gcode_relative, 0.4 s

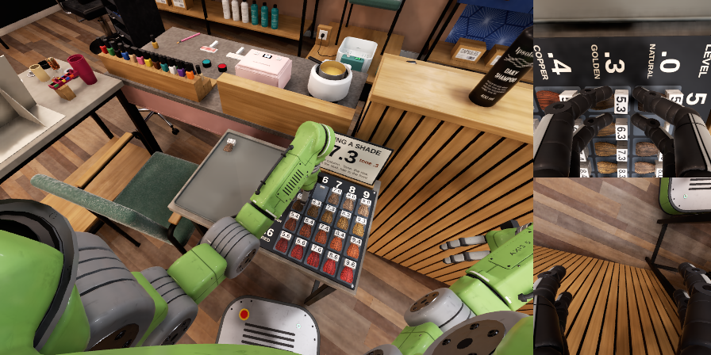R 357 -504 75, 0 0 -100, 0 100 0, 126, tips 18 -74 147, 18 74 147, -18 74 147, -18 -74 147. L 490 -35 44, -1 -1 -100, 96 -29 -1, 23, tips 19 19 147, 18 -19 147, -18 -19 146, -18 19 146. Base. Head 10 56. Camera 102 11 700, 54 10 -83, 18 -98 0

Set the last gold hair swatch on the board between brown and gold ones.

T2 G91 G1 X46.4 Y67.3 Z11.6 A-0.1 B0.0 C1.6 S22.8
